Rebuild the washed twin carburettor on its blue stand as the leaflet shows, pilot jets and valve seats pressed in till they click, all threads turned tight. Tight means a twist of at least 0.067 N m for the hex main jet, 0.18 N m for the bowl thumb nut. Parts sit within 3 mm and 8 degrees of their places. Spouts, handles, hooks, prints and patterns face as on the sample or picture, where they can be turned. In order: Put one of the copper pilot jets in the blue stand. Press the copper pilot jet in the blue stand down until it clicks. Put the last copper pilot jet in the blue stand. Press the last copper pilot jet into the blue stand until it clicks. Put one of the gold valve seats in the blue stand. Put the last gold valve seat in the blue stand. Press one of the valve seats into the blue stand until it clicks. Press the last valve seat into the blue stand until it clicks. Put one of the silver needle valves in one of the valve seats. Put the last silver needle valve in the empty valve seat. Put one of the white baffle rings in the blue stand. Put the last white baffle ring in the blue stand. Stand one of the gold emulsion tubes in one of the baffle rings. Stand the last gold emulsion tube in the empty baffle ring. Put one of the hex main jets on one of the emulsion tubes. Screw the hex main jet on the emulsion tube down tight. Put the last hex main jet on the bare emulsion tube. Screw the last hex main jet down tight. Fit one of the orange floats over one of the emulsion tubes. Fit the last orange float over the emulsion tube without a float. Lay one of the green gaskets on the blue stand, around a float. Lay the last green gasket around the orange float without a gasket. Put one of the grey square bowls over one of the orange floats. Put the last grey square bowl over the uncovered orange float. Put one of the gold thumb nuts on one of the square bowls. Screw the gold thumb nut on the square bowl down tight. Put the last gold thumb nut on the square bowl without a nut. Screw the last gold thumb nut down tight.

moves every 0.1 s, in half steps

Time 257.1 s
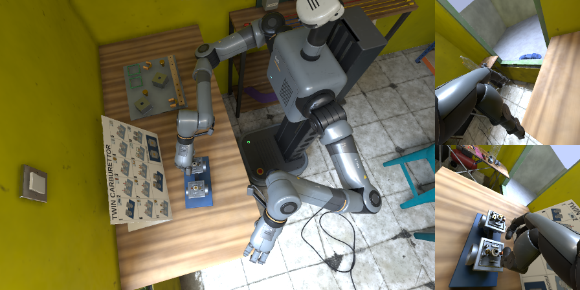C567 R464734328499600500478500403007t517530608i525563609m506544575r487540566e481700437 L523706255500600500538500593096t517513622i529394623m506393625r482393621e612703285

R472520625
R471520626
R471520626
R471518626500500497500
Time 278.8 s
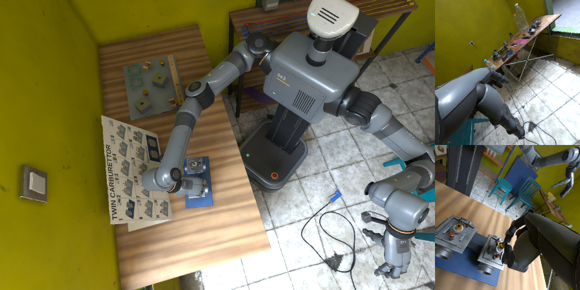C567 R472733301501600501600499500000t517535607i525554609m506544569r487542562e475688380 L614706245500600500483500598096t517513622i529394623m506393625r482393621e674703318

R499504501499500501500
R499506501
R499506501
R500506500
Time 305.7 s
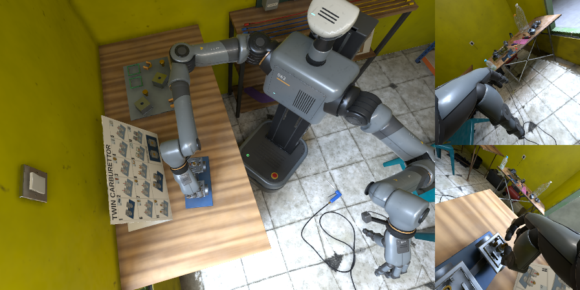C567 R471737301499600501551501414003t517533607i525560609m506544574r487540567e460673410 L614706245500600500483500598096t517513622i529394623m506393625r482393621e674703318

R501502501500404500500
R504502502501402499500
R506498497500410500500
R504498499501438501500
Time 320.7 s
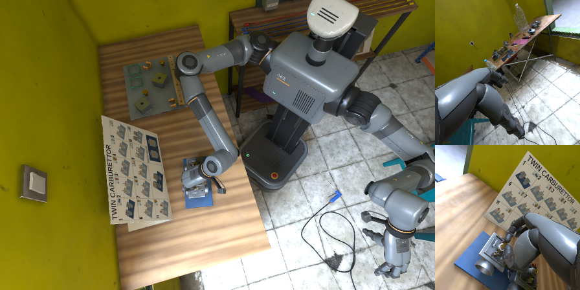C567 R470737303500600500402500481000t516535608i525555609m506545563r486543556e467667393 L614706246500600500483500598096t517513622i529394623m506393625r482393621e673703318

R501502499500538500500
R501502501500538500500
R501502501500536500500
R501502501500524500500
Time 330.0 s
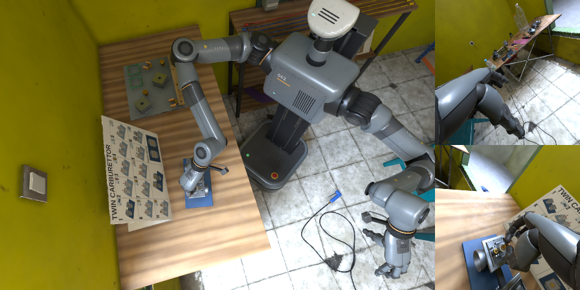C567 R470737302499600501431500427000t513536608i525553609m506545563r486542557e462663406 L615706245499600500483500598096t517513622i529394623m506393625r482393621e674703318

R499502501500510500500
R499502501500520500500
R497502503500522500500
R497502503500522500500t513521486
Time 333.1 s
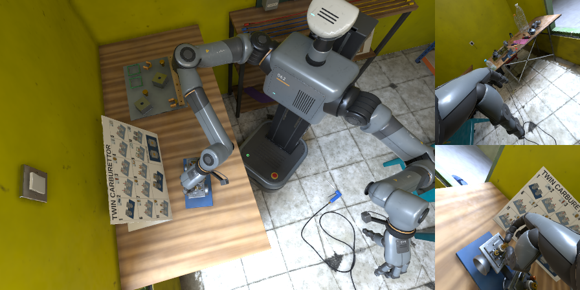C567 R470737303499600500411500455000t511535608i525555609m506545563r486542557e465663400 L614706245500600500483500598096t517513622i529394623m506393625r482393621e673703318

Rt503494500i501507500m500499505r500499504
Rt504496500m500498507r500498506
Rt504498500m500498507r500498507
Rt503500500m500500506r500499505
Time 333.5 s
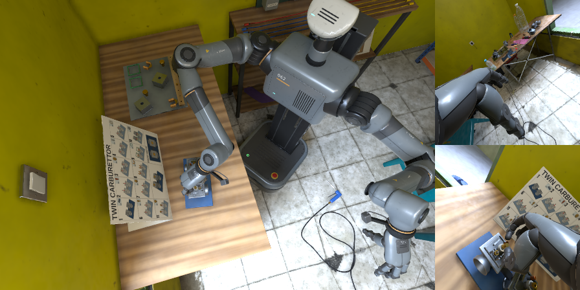C567 R470737303499600500411500454006t515530608i525562609m506543570r487540563e465663400 L614706245500600500483500598096t517513622i529394623m506393625r482393621e673703318

Rm500500505r500500504
hold
Rm500500502
hold
R500490500
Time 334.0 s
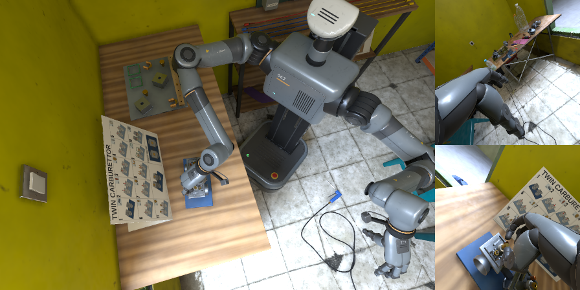C567 R470737303499600500411500454006t517530608i525562610m506543575r487540567e465663399 L614706245500600500483500598096t517513622i529394623m506393625r482393621e673703318

R500476500500498500500
R485470514500486500500
R463476537500470500500
R446486556500458500500
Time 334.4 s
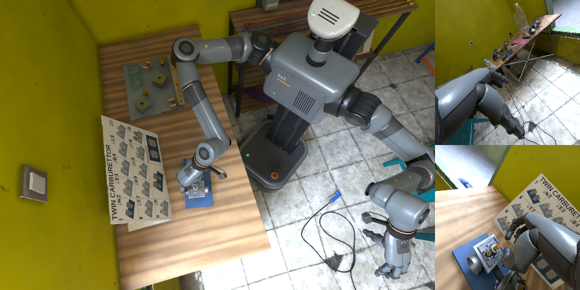C567 R467732306499600501417500445006t517530608i525562609m506543575r487540567e462661407 L615707245499600500483500598096t517513622i529394623m506393625r482393621e674703318

R439498566499450499500e481492611
R437506570499446499500
R438508569500446500500
R438510572500448500500
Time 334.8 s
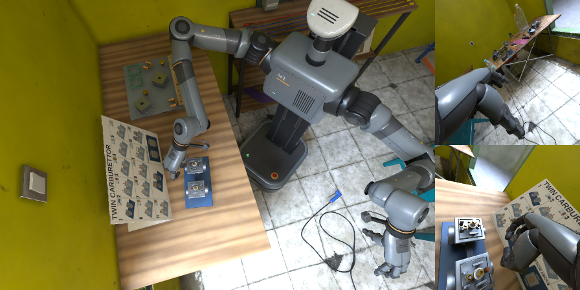C567 R453732321500600500444500417006t517530608i525562610m506543575r487540567e460661431 L614706245499600500483500598096t517513622i529394623m506393625r482393621e673703318

R437514582500446500500
R442514590500450500500
R449514597500454500500
R459514605500460500500
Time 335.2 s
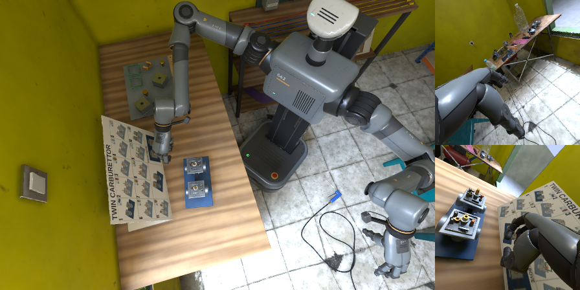C567 R440735340500600500479500402006t517530608i525562610m506543575r487540567e464660449 L614706245499600500483500598096t517513622i529394623m506393625r482393621e673703318

R471516612501466501500
R481518623501472501500
R491518624503478500500
R498518623503484500500
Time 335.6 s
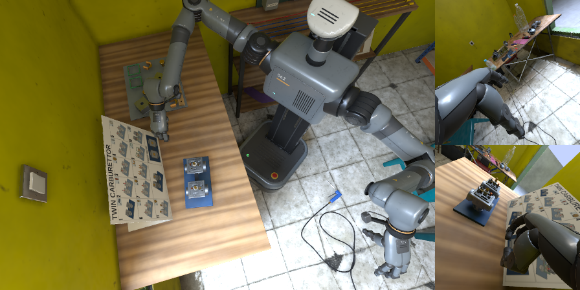C567 R435739365500600499500499400006t517530608i525562610m506543575r487540567e472660465 L614706245499600500483500598096t517513622i529394623m506393625r482393621e673703318

R502520625503486500500
R503520623501488499500
R503520626501488499500e556502557
R503518626504488499500e554508551
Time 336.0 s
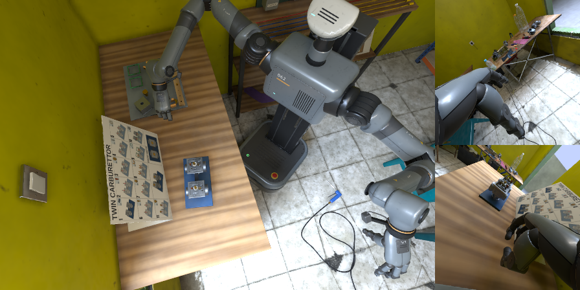C567 R435742389500600498508498400006t517530608i525562610m506543575r487540567e484659479 L614706245499600500483500598096t517513622i529394623m506393625r482393621e673703318

R503518623504486499500
R502520625501486499500
R503520623501488499500
R503520620504488499500
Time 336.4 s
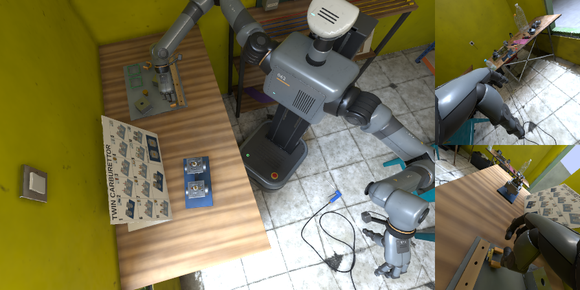C567 R435746416500600498517498401006t517530608i525562610m506543575r487540567e495661488 L614706245500600500483500598096t517513622i529394623m506393625r482393621e674703318

R502520613504488499500
R501524600501490499500
R502528589501492499500
R501530565501494499500
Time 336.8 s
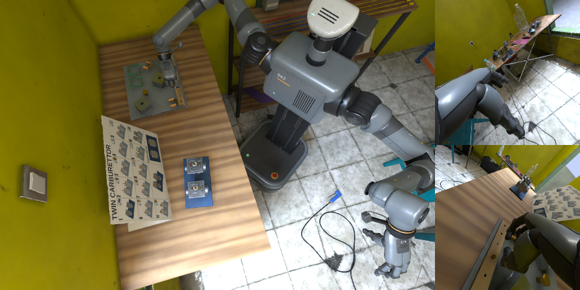C567 R436751442500600498524498403006t517530608i525562610m506543575r487540567e500662490 L614706245499600500483500598096t517513622i529394623m506393625r482393621e674703318

R500532535503496500500
R500526511503498500500
R500512500
R500502500
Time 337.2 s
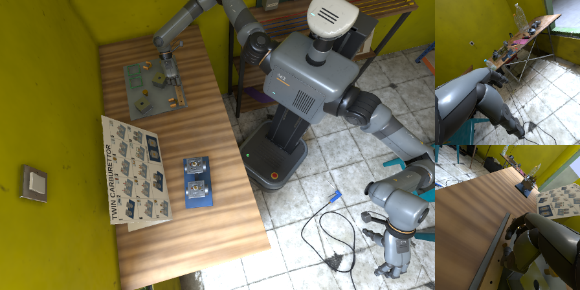C567 R436757446500600499526499403006t517530608i525562610m506543575r487540567e498662490 L614706245500600500483500598096t517513622i529394623m506393625r482393621e674703318

hold
hold
hold
R497500491501496499500
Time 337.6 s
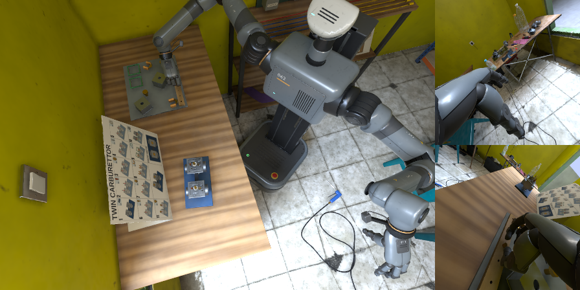C567 R436756446500600500526499404006t517530608i525562610m506543575r487540567e498662490 L614706245500600500483500598096t517513622i529394623m506393625r482393621e674703318

R498498486501494499500
R498498489
hold
hold
R500500500
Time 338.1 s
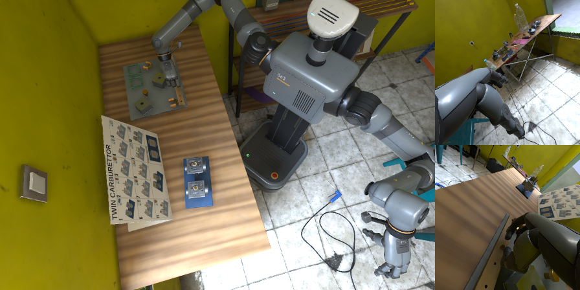C567 R435756444501600500529500404006t517530608i525562610m506543575r487540567e496662489 L614706245500600500483500598096t517513622i529394623m506393625r482393621e674703318

hold
hold
R500506500
R500514500
R500516500
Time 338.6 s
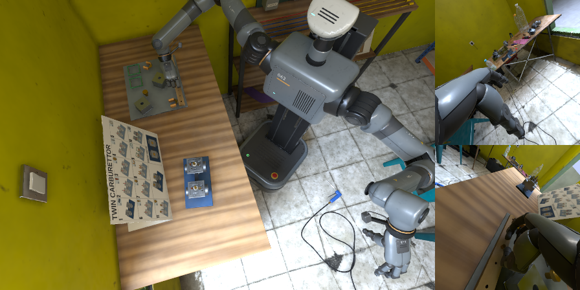C567 R435758444501600500529500404006t517530608i525562610m506543575r487540567e495662488 L614706245499600500483500598096t517513622i529394623m506393625r482393621e674703318

R500514500
R500508500
hold
R501500501
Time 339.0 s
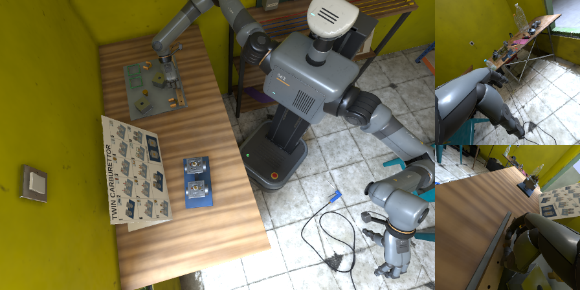C567 R435760444501600500529500404006t517530608i525562610m506543575r487540567e494663488 L614706245500600500483500598096t517513622i529394623m506393625r482393621e674703318

hold
hold
hold
Rt500505500i499494500
hold
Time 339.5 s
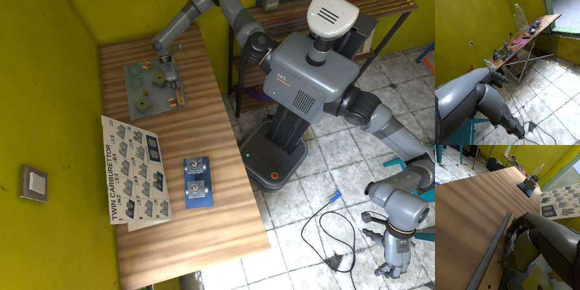C567 R435760444501600500529500404002t517533608i525559610m506543575r487540567e494663488 L614706245500600500483500598096t517513622i529394623m506393625r482393621e674703318

Ri499494499
Rt500503500i499494499
Rt500498500i499494500
Rt501499499i500499499
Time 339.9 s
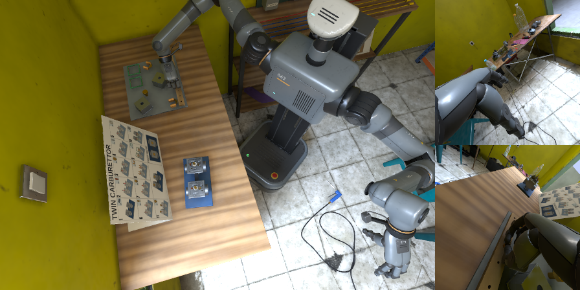C567 R435760444501600500529500404000t516534608i525554610m506543575r487540567e494663488 L614706245500600500483500598096t517513622i529394623m506393625r482393621e674703318

Rt501501498i500500498m500500498r500500498
Rm500500497r500500497
Rt501504499i500497499m500500497
Rm500500497r500500497
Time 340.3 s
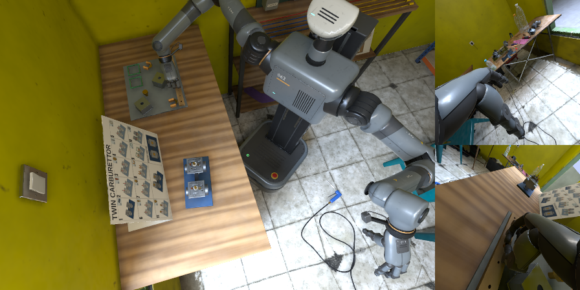C567 R435760444501600500529500404000t517535607i525554608m506544572r487541564e494663488 L614706245500600500483500598096t517513622i529394623m506393625r482393621e674703318

Rt500502500m500500497
hold
hold
R500488500r500501499
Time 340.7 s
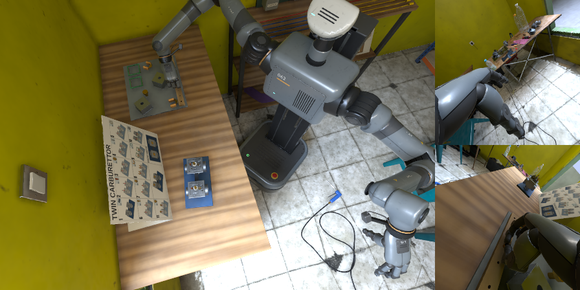C567 R435759444501600500529500404000t517535607i525553609m506544569r487541562e494663488 L614706245500600500483500598096t517513622i529394623m506393625r482393621e674703318

R500472497500498500500
R505458485500492500500
R509452469500486500500
R514456445500476500500
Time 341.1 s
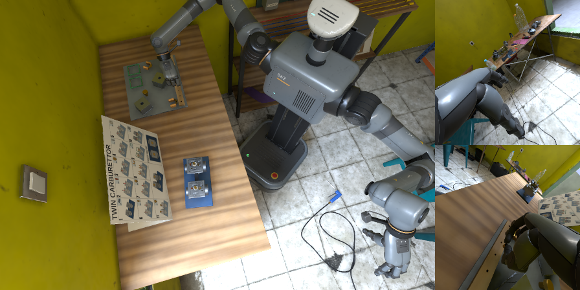C567 R437750440500600500536500407000t517534608i524553609m506544569r487541561e497662489 L614706245500600500483500598096t517513622i529394623m506393625r482393621e673703318

R519464424500466500500e482502490
R524470409500458500500e464504479
R527474398500452500500
R530476392500450500500
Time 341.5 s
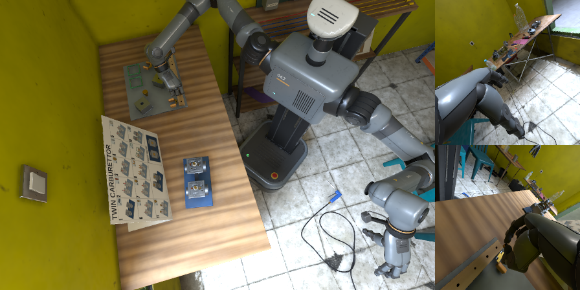C567 R442744419500600501565500424000t517534608i524553609m506544569r487542561e491661485 L614706245500600500483500598096t517513622i529394623m506393625r482393621e673704317

R532478388499448499500
R530478386499448499500
R530480389500448500500
R533478389500448500500
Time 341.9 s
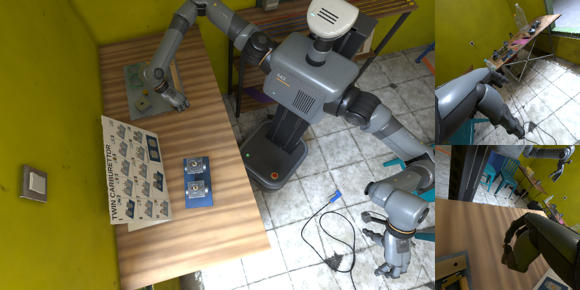C567 R449739395500600501589500455000t517534608i524553609m506544569r487542561e476659471 L614706245500600500483500598096t517513622i529394623m506393625r482393621e673704318

R532478388497448500500
R532478388497448500500e448484392
R532478388500448500500
R530478389500448500500
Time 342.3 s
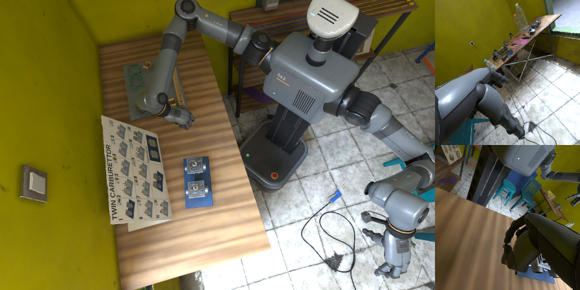C567 R455735374501600500599499489000t517534608i524553609m506544569r487542561e464656447 L614706245500600500483500598096t517513622i529394623m506393625r482393621e674703318

R532480391500448500500
R533480389499448501500e490496370
R533480389499448501500
R533482392499450501500
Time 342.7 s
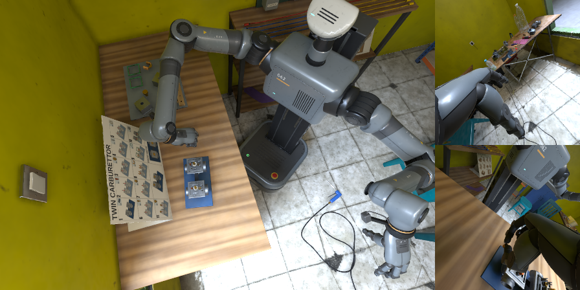C567 R463730347501600500594499533000t517534608i524553609m506544569r487542561e462656419 L614706245500600500483500598096t517513622i529394623m506393625r482393621e674703318

R530488400500454500500
R527496412500458500500e530516389
R521506428499466501500
R511518456499478501500
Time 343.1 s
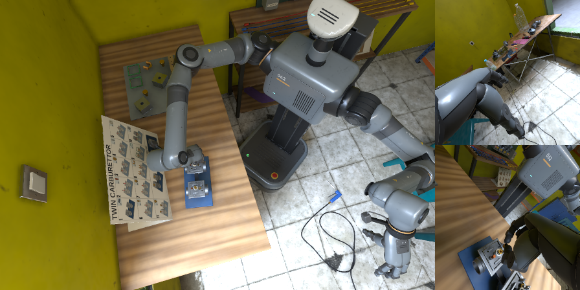C567 R469730329501600501581499558000t517534608i524553609m506544569r487542561e467660396 L614706245500600500483500598096t517513622i529394623m506393625r482393621e674703318

R505526485
R500518497
R499508501499500501500
hold
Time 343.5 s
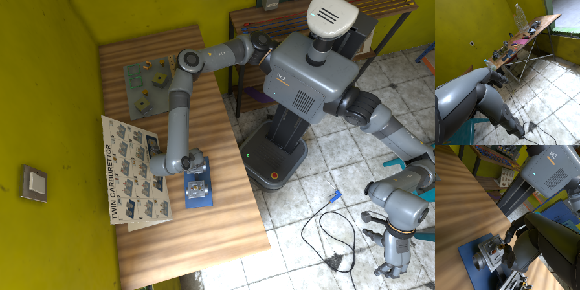C567 R469734328501600500580499560000t517534608i524553609m506544569r487542561e468663392 L614706245500600500483500598096t517513622i529394623m506393625r482393621e673703318

hold
R500498500
hold
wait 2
R500504503
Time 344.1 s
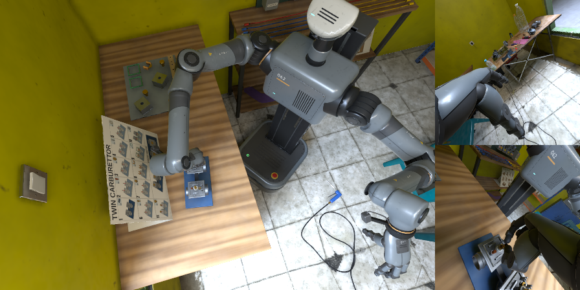C567 R469733328500600500580500560000t517534608i524553609m506544569r487542561e468663393 L614706245500600500483500598096t517513622i529394623m506393625r482393621e673703318

R500506503
R500508503
R500506503
R501506501
